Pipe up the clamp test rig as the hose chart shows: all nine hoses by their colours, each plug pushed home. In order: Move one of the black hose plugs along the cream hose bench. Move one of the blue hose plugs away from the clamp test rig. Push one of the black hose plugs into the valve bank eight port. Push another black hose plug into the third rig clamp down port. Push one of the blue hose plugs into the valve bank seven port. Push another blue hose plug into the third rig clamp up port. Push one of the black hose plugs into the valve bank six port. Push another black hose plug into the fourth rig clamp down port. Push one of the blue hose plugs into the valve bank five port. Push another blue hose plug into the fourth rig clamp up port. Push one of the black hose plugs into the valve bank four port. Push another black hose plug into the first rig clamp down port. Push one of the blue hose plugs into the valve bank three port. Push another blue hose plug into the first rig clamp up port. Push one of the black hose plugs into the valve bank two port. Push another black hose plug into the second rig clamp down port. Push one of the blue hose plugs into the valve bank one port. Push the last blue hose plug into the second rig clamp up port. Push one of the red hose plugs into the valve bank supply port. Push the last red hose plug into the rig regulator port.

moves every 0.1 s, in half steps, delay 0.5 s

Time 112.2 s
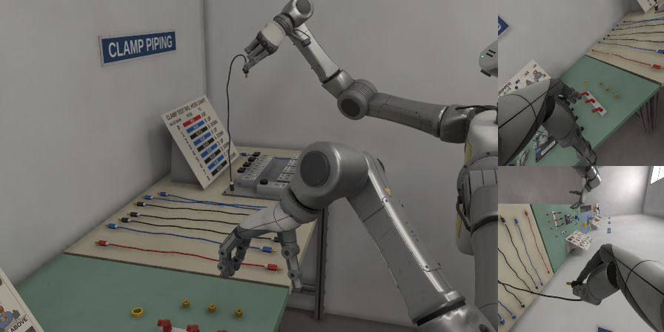C519 R503539591428569510486500401000t517540634i517562635m507548568r489546560e589569614 L506607417500600500589500455104t509510633i525388635m507387635r489387631e577612359

R616506480498492490500t504534483e559502549
R616506478496490490500t504534483e558500543
R614506478498490490500t504534483e555500537
R613512486498494490500t504534483e563498538
R609522497498496490500t504534483e574508542
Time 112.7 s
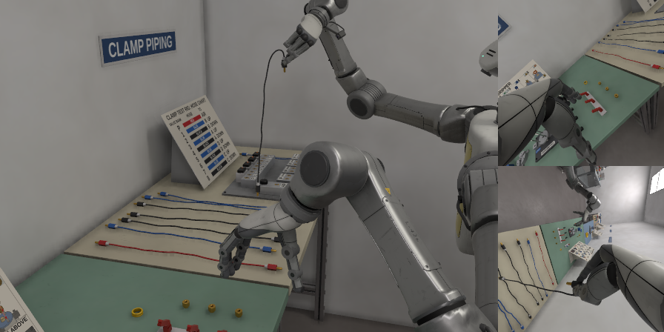C519 R532537586430572507491501400000t517540634i517562635m507548568r489546560e601571626 L506606417500600500589500455104t509510633i525388635m507387635r489387631e578612359

R595546520496502490500t504534483
R574566542496508490500t504534483
R549582560496514490500t503534483
R530586568499518492500t503534483
R523588571499518492500t503534483e578574519
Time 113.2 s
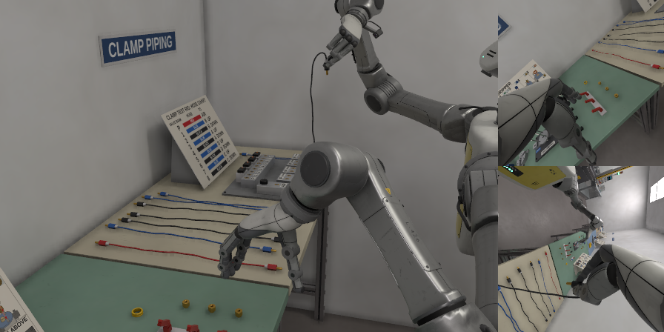C519 R561540582435576503497501400000t517540634i517562635m507548568r489546560e618571638 L506607417500600500589500455104t509510633i525388635m507387635r489387631e577612359

R523586571499518492500t503534483e573574512
R523586571499520494500t503534483e574570505
R521586572499520494500t503534483
R522584569499520494500t503534483
R522584569501520494500t503534483
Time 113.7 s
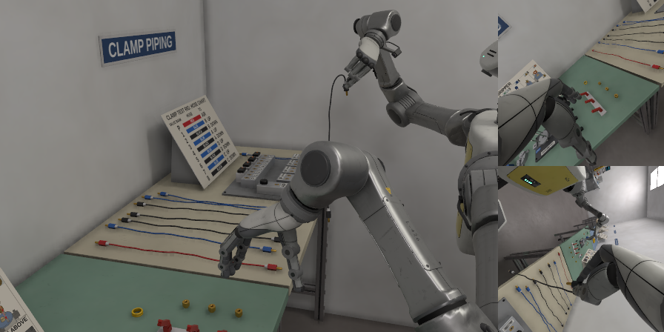C519 R574560597440579509484499401000t517540634i517562635m507548568r489546560e640588646 L506606417500600500589500455104t509510633i525388635m507387635r489387631e577612359

R522584569501518496500t503534483
R520584570499518496500t503534483e562558483
R521584572499520494500t503534483e555554480
R521584572501520494500t503534483e553548479
R520582570501520496500t503534483e549544477
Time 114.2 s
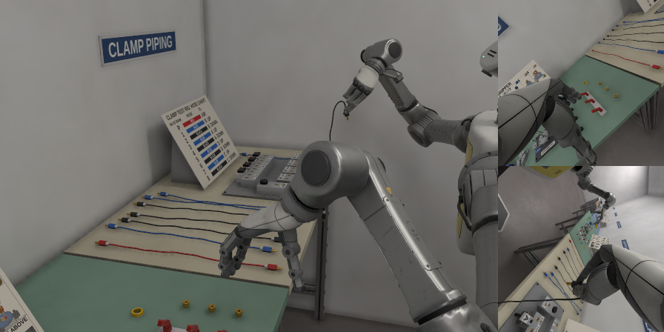C519 R579581614445582516469498405000t517540634i517562635m507548568r489546560e657603646 L506606417500600500589500455104t509510633i525388635m507387635r489387631e577612359

R519578572501522496500t503534483
R517566576502528498500t503534483
R516550578504534499500t503534483
R511530575507536503500t503534483
R508512570507538505500t503534483
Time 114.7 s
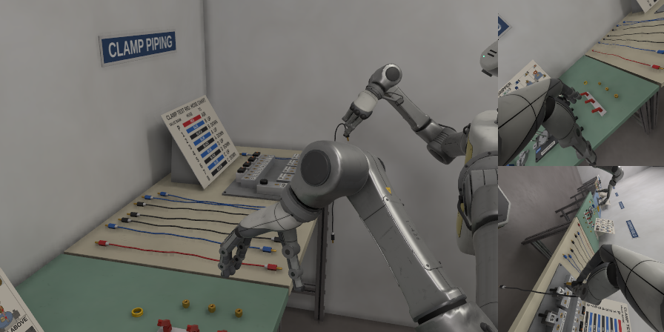C519 R585606635452584525452499413000t517540634i517562635m507548568r489546560e677620640 L506606417500600500589500455104t509510633i525388635m507387635r489387631e577612359

R505498562509540505500t503534483
R502490559509540505500t503534483e506496501
R494486560509538507500t503534483
R484484562510536508500t503534483
R467486565510536508500t503534483
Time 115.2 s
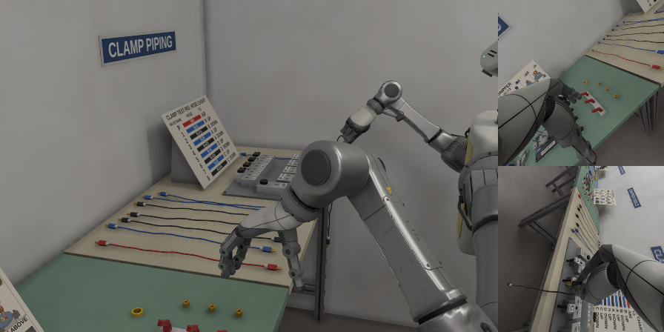C519 R588618656462583540428500430000t517540634i517562635m507548568r489546560e687625636 L506606417500600500589500455104t509510633i525388635m507387635r489387631e577612359

R447490566510534508500t503534483i507465481
R421494558509524507500t503534483
R403498547507512507500t503534483
R393500539507506507500t503534483
R390502535t503534483
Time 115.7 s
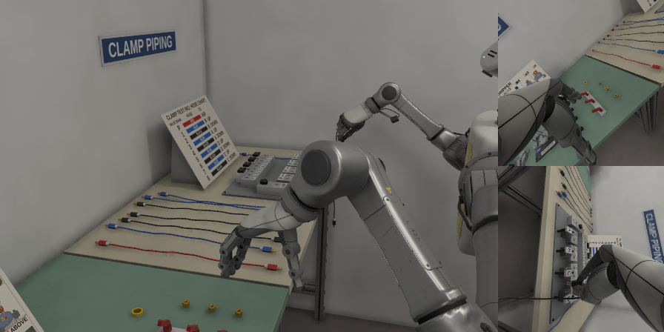C519 R586616674475578557409500459000t517540634i517562635m507548568r489546560e686623637 L506606417500600500589500455104t509510633i525388635m507387635r489387631e577612359

R390502533507502505500t503534483
R398500532t503534483
R434496518505500505500t503534483
R474494502t503534483
Rt503534483
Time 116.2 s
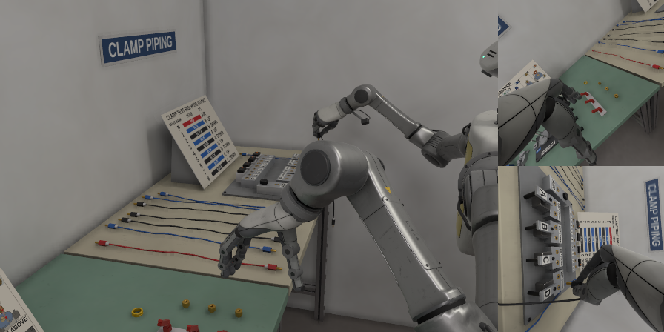C519 R562617688480575563404499471000t517540634i517562635m507548568r489546560e664620641 L506606417500600500589500455104t509510633i525388635m507387635r489387631e577612359

R502494498t503534483
Rt503534483
Rt503534483
R498498498t503534483
R498496498t503534483
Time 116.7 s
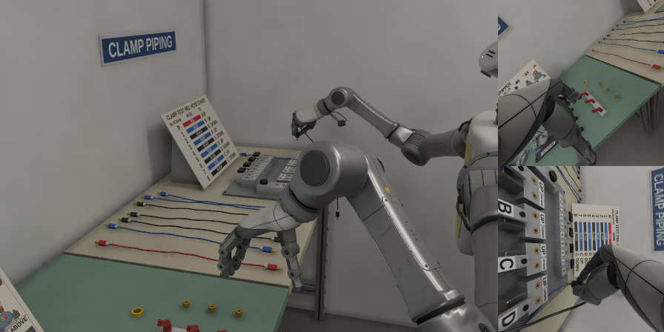C519 R548618692479572566404498471000t517540634i517562635m507548568r489546560e652619641 L506606417500600500589500455104t509510633i525388635m507387635r489387631e577612359

Rt503534483
Rt503534483
Rt503534483
Rt503534483
R479500508t503534483
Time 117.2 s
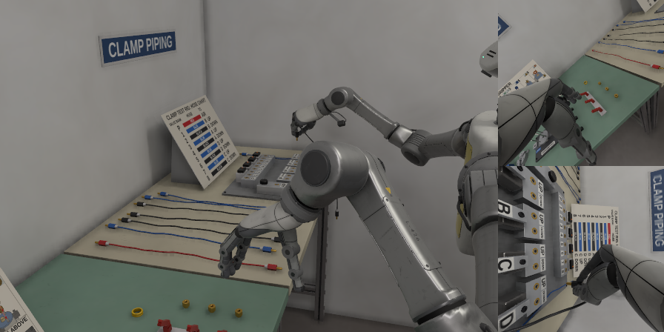C519 R547618692478572566404497471000t517540634i517562635m507548568r489546560e651619641 L506606417500600500589500455104t509510633i525388635m507387635r489387631e577612359

R437504523502502502500t503534483
R404508533505502503500t503534483
R392510535505502503500t503534483
R406522531505502503500t503534483
R427540523505500505500t503534483
R454550514505500503500t503534483
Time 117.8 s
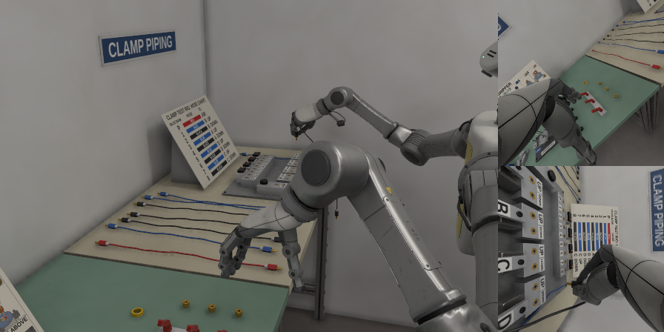C519 R544618694478572566404497471000t517540634i517562635m507548568r489546560e645617640 L506606417500600500589500455104t509510633i525388635m507387635r489387631e577612359

R481550507t503534483
R498538502t503534483
R504522499t503534483
R502506498t503534483
R502500500500500502500t503534483
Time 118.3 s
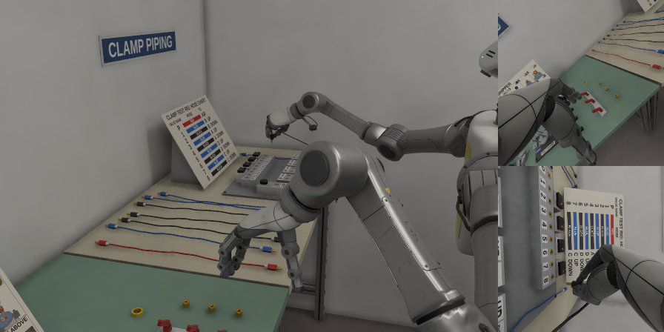C519 R520625702477570568404496472000t517540634i517562635m507548568r489546560e624613635 L506606417500600500589500455104t509510633i525388635m507387635r489387631e577613359

R502500500t503534483
Rt503534483
Rt503534483
Rt503534483
R504498499t503534483
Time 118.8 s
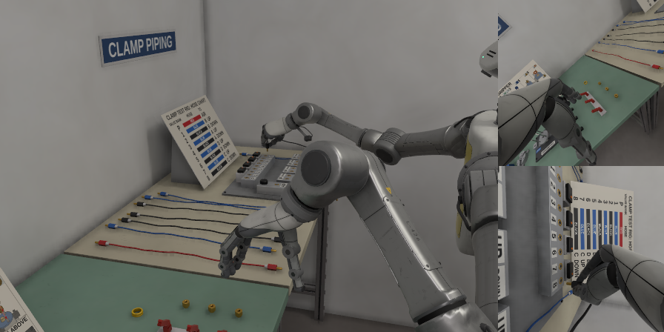C519 R518632703477569569404496472000t517540634i517562635m507548568r489546560e624616634 L506606417500600500589500455104t509510633i525388635m507387635r489387631e577612359

R506498499t503534483
Rt503534483
Rt503534483
R504498499t503534483
Rt503534483
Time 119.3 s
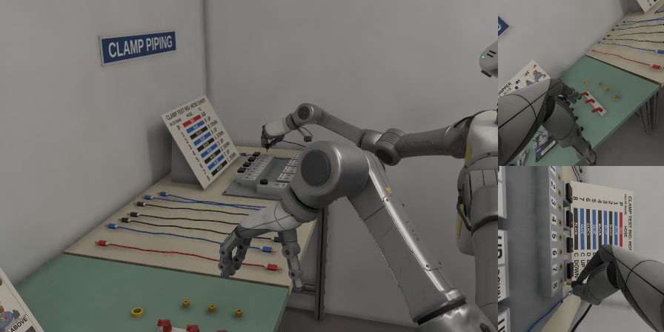C519 R518632703477569569404495472000t517540634i517562635m507548568r489546560e624616634 L506606417500600500589500455104t509510633i525388635m507387635r489387631e577612359

Rt503534483
Rt503534483
Rt503534483
Rt503534483
Rt503534483
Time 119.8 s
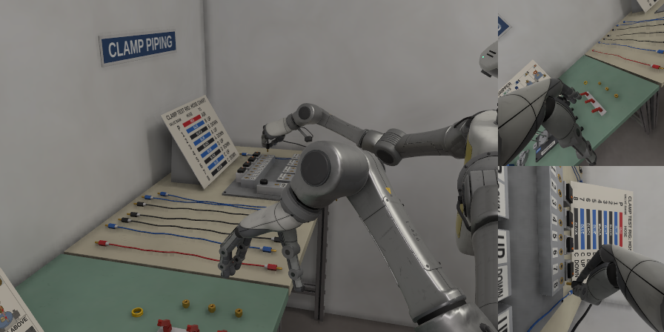C519 R519632703477569569404495473000t517540634i517562635m507548568r489546560e625616634 L506606417500600500589500455104t509510633i525388635m507387635r489387631e577612359

R502506498t503534483e491506493
R500518498t503534483
R500518498t503534483
R500510500502500500500t503534483
R496502501t503534483
R492500501t503534483
R492498501t503534483
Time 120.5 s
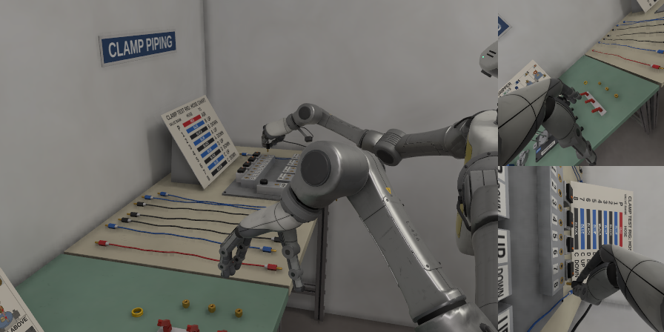C519 R519633702477569568404495472000t517540634i517562635m507548568r489546560e624617633 L506606417500600500589500455104t509510633i525388635m507387635r489387631e577612359

R496498501t503534483
R500500500t503534483
R502502500t503534483i507465480
R502506500t503534483
R502510500t503534483
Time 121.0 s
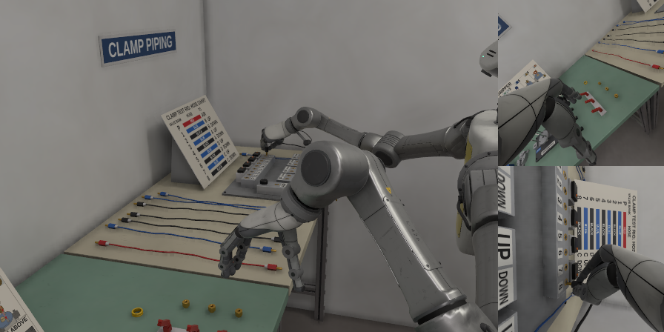C519 R517636703477569569404496472000t517540634i517562635m507548568r489546560e622617633 L506606417500600500589500455104t509510633i525388635m507387635r489387631e577612359

R502508500t503534483
Rt503534483
Rt503534483
Rt503534483
Rt503534483
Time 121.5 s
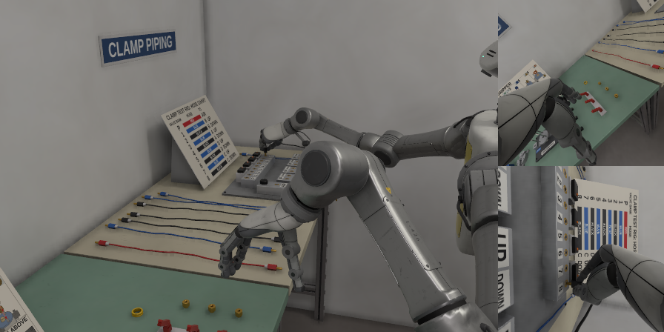C519 R517637703477569569404496472000t517540634i517562635m507548568r489546560e622617632 L506606417500600500589500455104t509510633i525388635m507387635r489387631e577612359

Rt503534483
Rt503534483
R502504500t503534483
R502508500t503534483
R502514502t503534483
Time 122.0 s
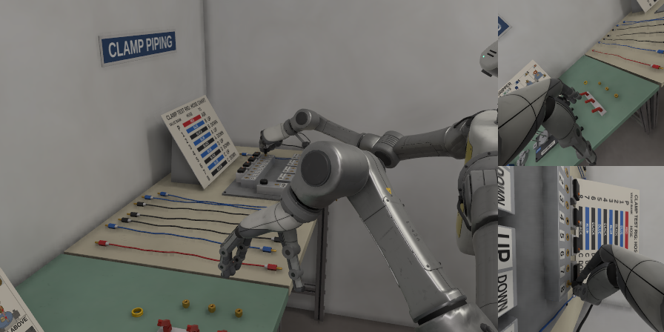C519 R517638703477569569404496472000t517540634i518562635m507548568r489546560e622617632 L506606417500600500589500455104t509510633i525388635m507387635r489387631e577612359

R502522502t503534483
R500524502t503534483
R500524502t503534484
R501524504498500498500t503534484
Rt503534484i507466481
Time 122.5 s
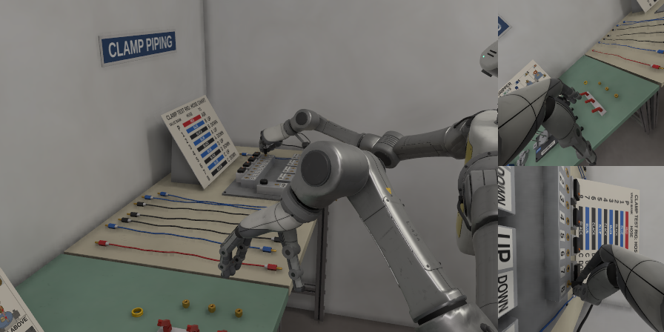C519 R517638703477568569404496472000t517540634i518562635m507548568r489546560e622618632 L506606417500600500589500455104t509510633i525388635m507387635r489387631e577612359

R502518502t503534483
Rt503534483
R502512502t502534483
R502504502t502534484
R502498500t502534483
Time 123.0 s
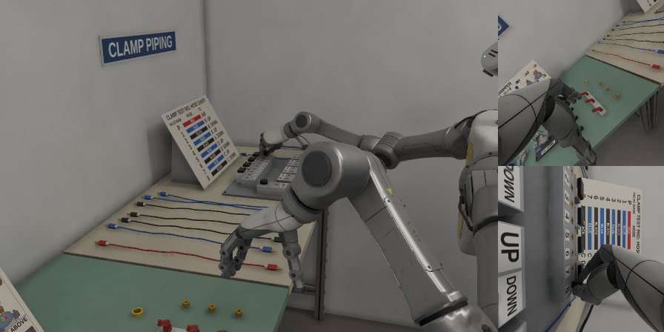C519 R516640703477568569404495472000t517539634i517561635m507548568r489546560e621618631 L506606417500600500589500455104t509510633i525388635m507387635r489387631e577612359

R502494500t502534483
R502492500t502534483
Rt503534483
Rt503534483
Rt503534483
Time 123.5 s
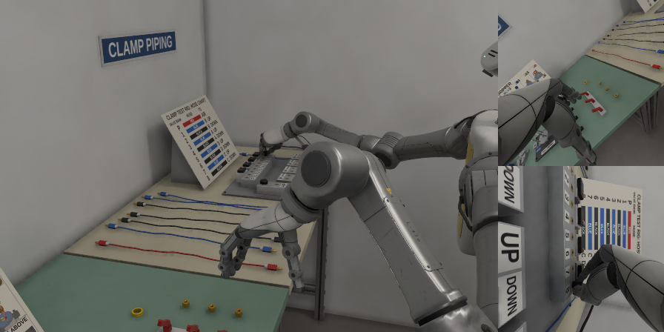C519 R517640703477569569404496472000t517539634i517561635m507548568r489546560e622618632 L506606417500600500589500455104t509510633i525388635m507387635r489387631e577612359

Rt503534483
R502496500t501518493i503481492
R502498500t500499500i500499500
R502500500i500501500
hold
Rt500501500i500501500
Rt500500499
Rt499496500i499505500m500500501r500500501
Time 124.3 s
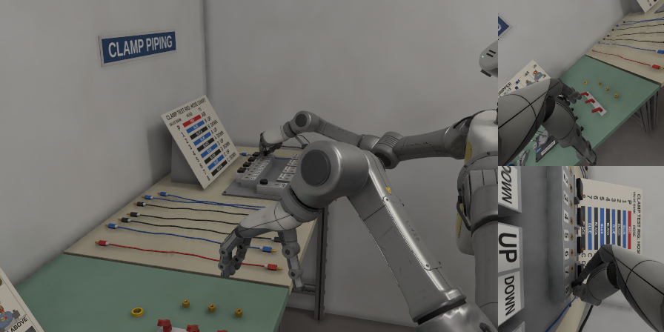C519 R516640703477569569404496472001t517538634i517562635m507548568r489546560e622618632 L506606417500600500589500455104t509510633i525388635m507387635r489387631e577612359

Rt499493500i499508500m500500502r500498505
Rm500499508r500499506
R504498497t499497500m500499505r500499506
R507482483i499505501m500499507r500499506
R514462463i499505501m500500506r500499505
R518436452i499502500
R522418450i500499500
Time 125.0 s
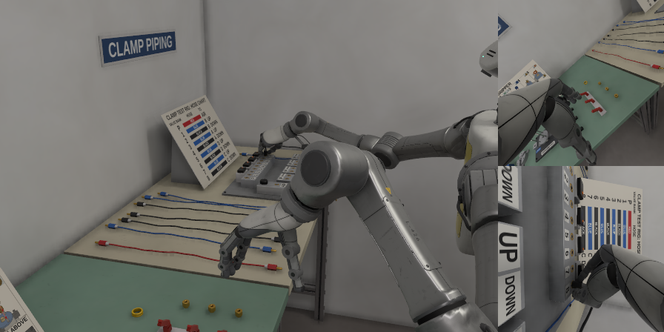C519 R517640703477569569404496472010t515532634i517567635m507548569r489545563e622618632 L506606417500600500589500455104t509510633i525388635m507387635r489387631e577612359

R533408456500496500500i500498500
R549412465498492498500i500498500e532484519
R577438474498488498500e554500519
R601468476498484498500i500499500
R616490480499480496500
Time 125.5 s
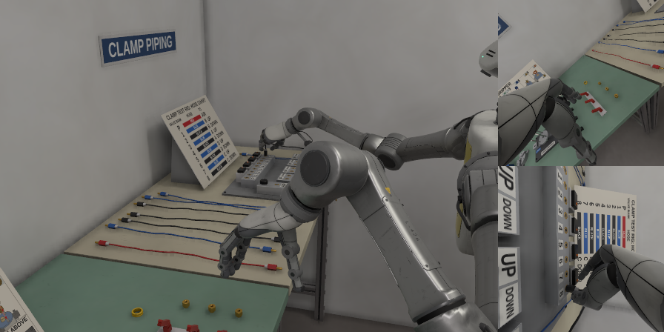C519 R519631695477568569404496472014t515530634i516573635m507547579r489544571e628619634 L506606417500600500589500455104t509510633i525388635m507387635r489387631e577612359

R619498481499480496500
R616502480497480496500
R616502480497480496500
R616502480497480496500e596518491
R616502480500480498500
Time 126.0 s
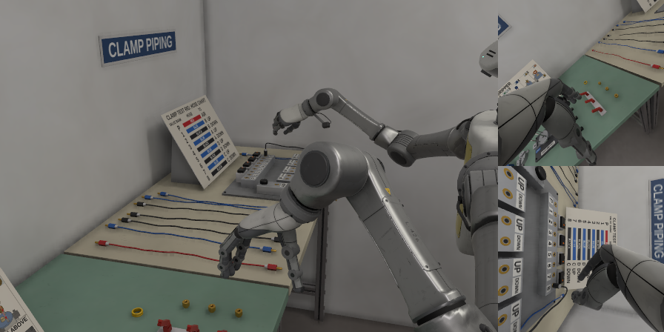C519 R537615687471569567407496463013t515530634i516571636m507547580r489544571e647620639 L506606417500600500589500455104t509510633i525388635m507387635r489387631e577612359

R616502480499480496500
R618504479499480496500
R613516482497480496500
R605536488497480496500e569530466
R581566496499482496500
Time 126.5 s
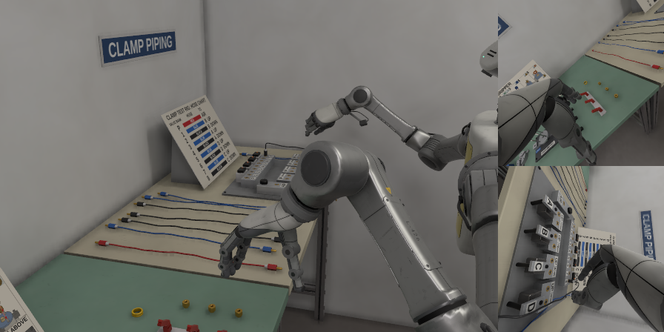C519 R564616681462569561414498448013t515530634i516571636m507547580r489544571e669624639 L506606417500600500589500455104t509510633i525388635m507387635r489387631e577612359

R552592505500484498500
R527608514500486498500
R513612516500490498500
R506606513500492498500e491544471
R504596511500494498500e485540474
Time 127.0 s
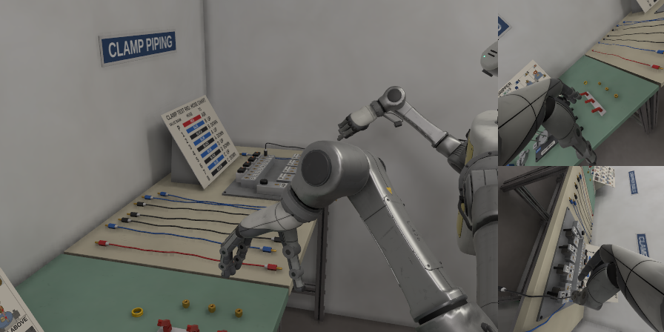C519 R595621676451570552426499432013t515530634i516571636m507547580r489544571e695632630 L506606417500600500589500455104t509510633i525388635m507387635r489387631e577612359

R504576510500494500500
R503558508500496500500
R503534504
R502514500
R502502500
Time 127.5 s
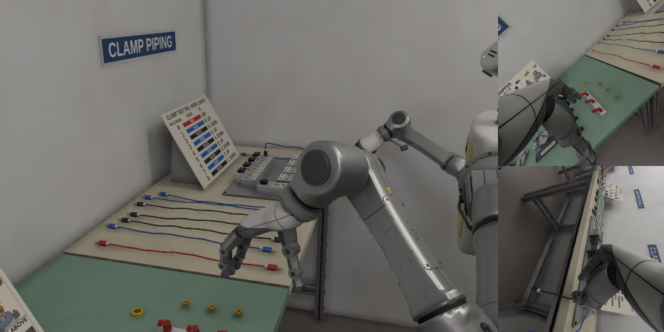C519 R600647679447571547434500425013t515530634i516571636m507547580r489544571e696642623 L506606417500600500589500455104t509510633i525388635m507387635r489387631e577612359

hold
hold
hold
hold
hold
